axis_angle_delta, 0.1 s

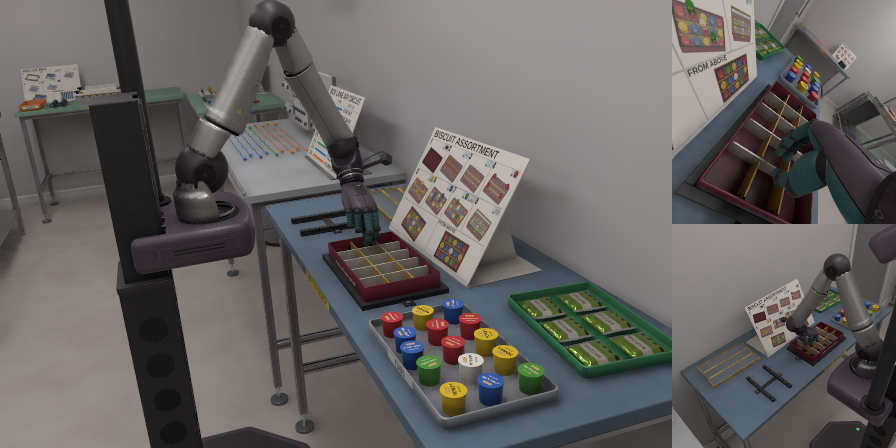R 422 -49 912, -2 -5 -100, -2 -100 5, 16, tips 15 31 124, 23 63 125, 6 62 125, -10 39 65, -21 39 59. Base. Camera -22 -1389 1460, 25 91 -34, 95 -29 -7

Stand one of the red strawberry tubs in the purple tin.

position: -0.1 0.0 2.0; rotation: 0.33 0.88 -0.33 0.1; gripper: 1.6; thumb: 0.0 0.0 0.0; index: 0.0 0.0 0.0; middle: 0.0 0.0 0.0; ring: 0.0 0.1 0.0; little: 0.0 0.0 0.0
